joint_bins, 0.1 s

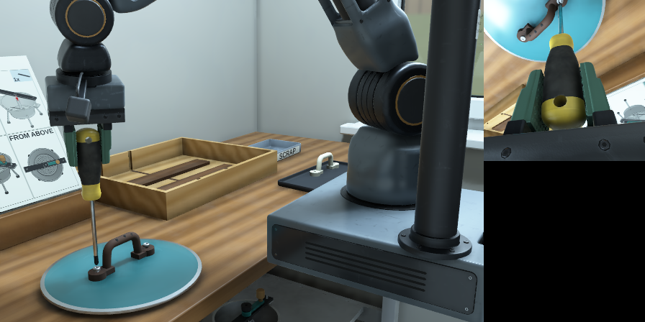R joints -55 25 96 -11 58 -88, 362 371 207, 16 -7 -99, 52 85 2, 32. Torso joints 519. Base. Camera -207 797 368, 56 -79 -25, -81 -58 -1

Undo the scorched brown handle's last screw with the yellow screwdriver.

128 131 123 130 136 165 59 128 128 128 128
